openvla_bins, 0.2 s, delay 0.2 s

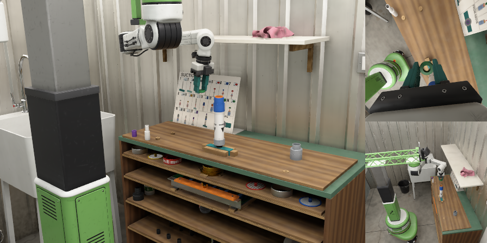R 80 -150 1782, -8 91 41, 82 -18 55, 34. Base. Camera 607, -3 -97 -26

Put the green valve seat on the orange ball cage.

146 126 105 128 128 128 3 128 128 128
